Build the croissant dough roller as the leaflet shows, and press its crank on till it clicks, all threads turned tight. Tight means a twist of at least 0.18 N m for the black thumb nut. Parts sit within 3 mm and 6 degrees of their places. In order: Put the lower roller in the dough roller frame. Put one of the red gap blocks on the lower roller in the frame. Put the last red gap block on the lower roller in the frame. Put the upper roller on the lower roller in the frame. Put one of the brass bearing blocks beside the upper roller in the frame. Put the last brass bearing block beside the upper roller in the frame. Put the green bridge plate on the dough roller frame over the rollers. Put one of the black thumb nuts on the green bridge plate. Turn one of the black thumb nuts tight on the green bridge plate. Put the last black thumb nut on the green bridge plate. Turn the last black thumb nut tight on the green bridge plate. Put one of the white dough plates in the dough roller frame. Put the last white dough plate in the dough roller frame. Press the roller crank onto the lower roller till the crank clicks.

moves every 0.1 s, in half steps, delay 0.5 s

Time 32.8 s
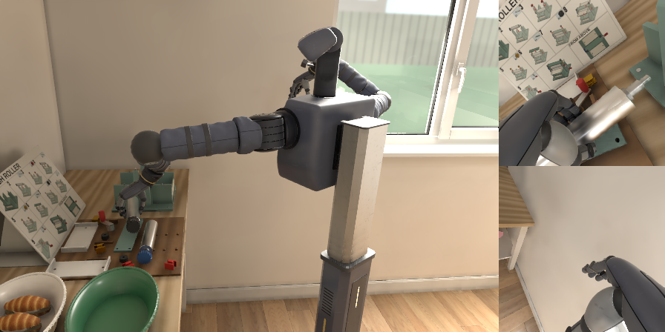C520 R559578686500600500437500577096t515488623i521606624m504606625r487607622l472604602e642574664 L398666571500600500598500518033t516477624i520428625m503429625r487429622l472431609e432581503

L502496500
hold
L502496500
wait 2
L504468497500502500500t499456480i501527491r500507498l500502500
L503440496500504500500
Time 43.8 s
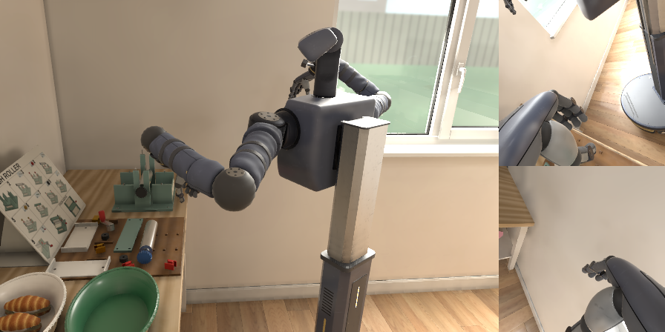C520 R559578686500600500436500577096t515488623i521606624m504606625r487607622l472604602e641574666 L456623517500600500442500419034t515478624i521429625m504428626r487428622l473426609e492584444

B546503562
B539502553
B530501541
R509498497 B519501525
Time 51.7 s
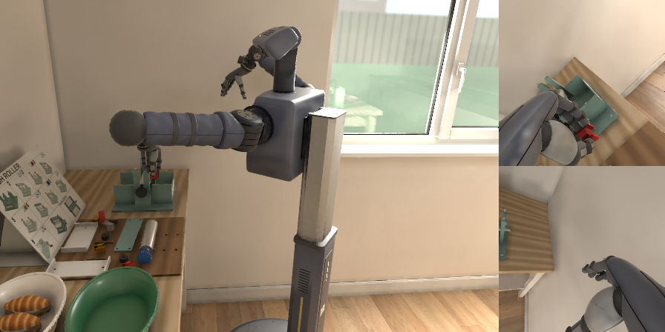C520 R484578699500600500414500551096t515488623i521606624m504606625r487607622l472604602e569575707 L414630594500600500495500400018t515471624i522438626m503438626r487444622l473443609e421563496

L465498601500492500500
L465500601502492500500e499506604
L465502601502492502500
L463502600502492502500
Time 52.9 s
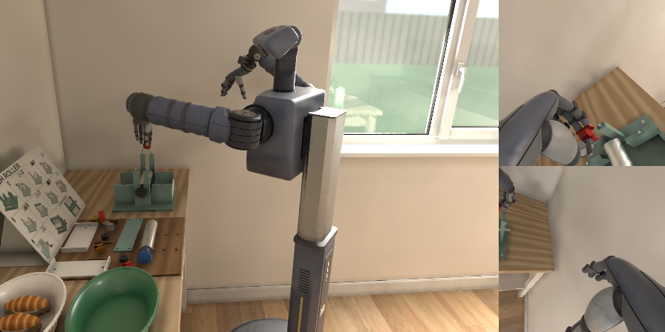C520 R484578699500600500414500551096t515488623i521606624m504606625r487607622l472604602e569574707 L393625657500600499511499401018t515472624i522438626m504438626r487444622l473443609e419567560

hold
L502506502502502502500
L503516503505508507500
L504528501505508507500
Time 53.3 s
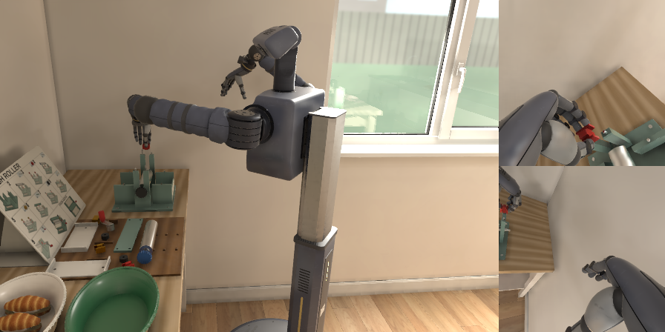C520 R484578699500600500414500551096t515488623i521606624m504606625r487607622l472604602e569574707 L391627659501600500511500401018t515472624i522438626m504439626r487444622l473443609e419568561

L502536500503506503500t502479493i498513495e500514500
L500540500e499520504
L500544500e499522504
L500548500e503526505
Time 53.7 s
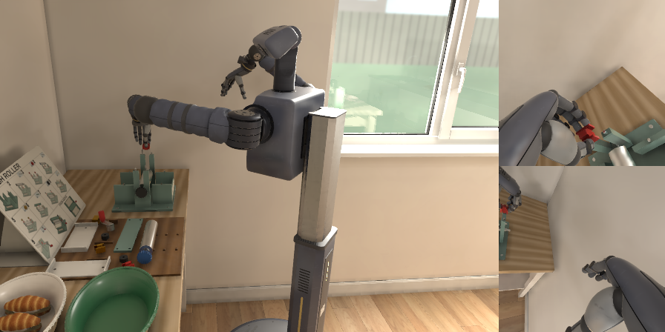C520 R484578699500600500414500551096t515488623i521606624m504606625r487607622l472604602e569574707 L392628659499600501510501401018t515472624i522438626m504439626r487444622l473443609e419569560

L500548500
L500550500r500503499
L500552500
L500542500t501489497i500506498m500504498r500502499
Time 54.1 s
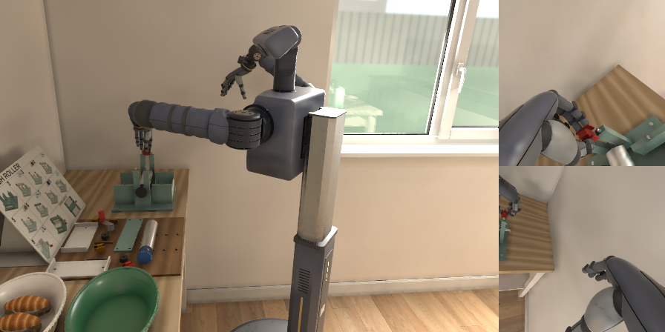C520 R484578699500600500414500551096t515488623i521606624m504606625r487607622l472604602e569574707 L392636660497600503506504400018t515472624i521438626m504439626r487444622l473443609e419574561

L500526498t500499500i500500501m500501500r500499500
L500512498t500501500i500498500m500498500r500497500l500498500
Lt500502500i500498500m500497500r500496500l500497500
Lt500503499i500497499m500496499r500496500l500495500
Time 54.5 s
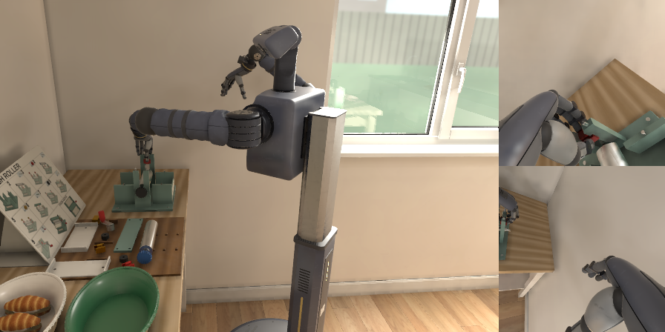C520 R484578699500600500414500551096t515488623i521606624m504606625r487607622l472604602e569574707 L392647660497600503506503400018t515472624i520438625m504439626r487444622l473443609e420581562

Lt500506500i500493500m500492500r500489500l500492500
Lt500504500i500494500r501489500l500491500
Lt500501501m500496500r500491500l500491500
Lr500496500l500493500
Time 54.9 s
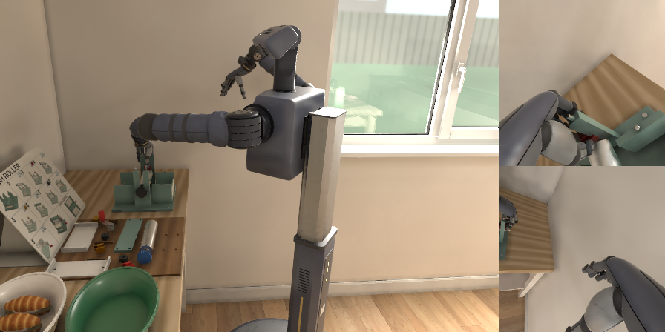C520 R484578699500600500414500551096t515488623i521606624m504606625r487607622l472604602e569574707 L392652660497600503506503400022t515474624i521436626m504437626r487442622l473442609e421583563

L500486500
L500464500
L499438496t500501500i500499500m500499500r500499500l500498500
L500418490500498500500e487442483
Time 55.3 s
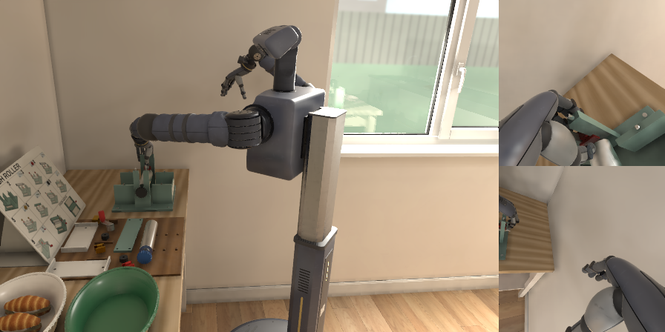C520 R484578699500600500414500551096t515488623i521606624m504606625r487607622l472604602e569574707 L392652660497600503506504400034t515478624i521430626m504429626r487431622l473432610e421583563

L499402485e490434473
L497396479500498500500e490438471
L495418458500496500500e488442452
L490460424498492500500
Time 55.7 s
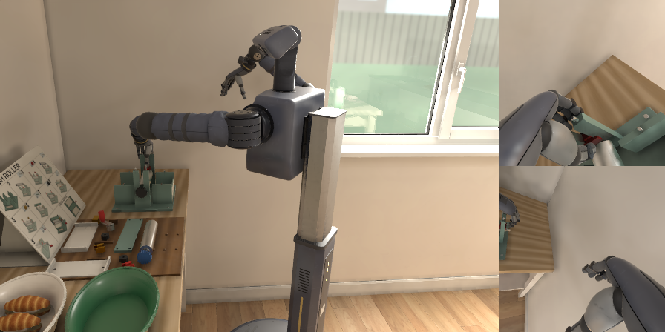C520 R484578699500600500414500551096t515488623i521606624m504606625r487607622l472604602e569574707 L392646660497600503506504400033t515477625i521429626m504429625r487429622l473427610e419579561

L486494398498488498500
L485506390500488498500
L490508389500488498500e494480396
L495508392498488498500
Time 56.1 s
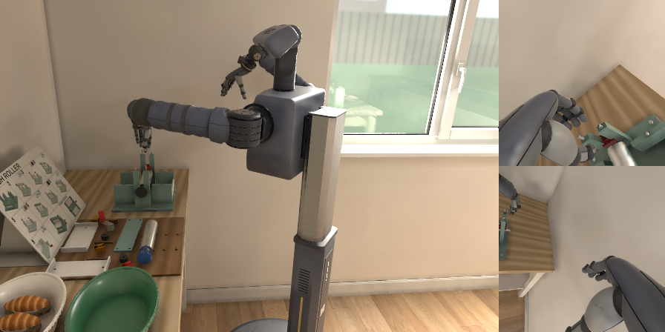C520 R484578699500600500414500551096t515488623i521606624m504606625r487607622l472604602e569574707 L391625656496600504508504400035t515478625i521428626m504428625r487428622l473425610e417565553

L499510393498488500500
L499514393498488500500
L499518393498488498500e519498404
L501524394498488498500
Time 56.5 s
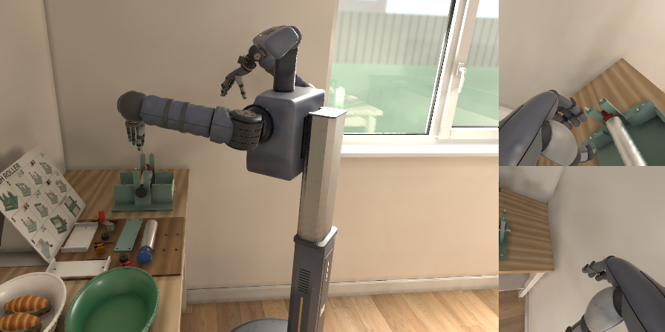C520 R484578699500600500414500551096t515488623i521606624m504606625r487607622l472604602e569574707 L389624634496600503516504401035t515478625i521428626m504428625r487428622l473425610e414560531

L505528395498488498500
L509530395498488500500
L511530396498488500500
L512530398498488498500
